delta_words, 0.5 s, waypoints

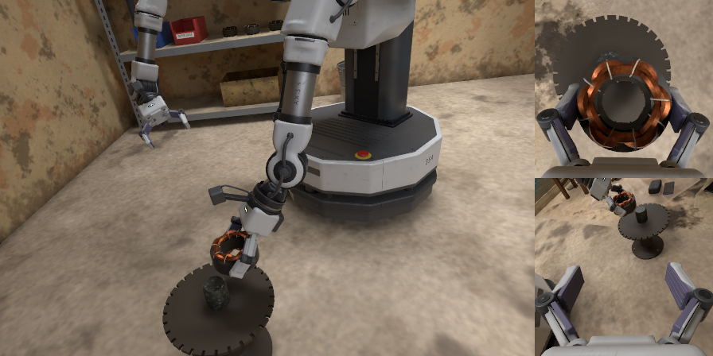R -305 307 798, 46 40 -79, -89 25 -39, 96. L -131 448 471, -60 79 -14, -24 -1 97, 92. Camera 727, -7 51 86, 99 13 0

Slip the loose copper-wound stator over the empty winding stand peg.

R right 0 tipaway 0 L left 24 down 1 near 29 tipnear 1 ccw 1 close 10
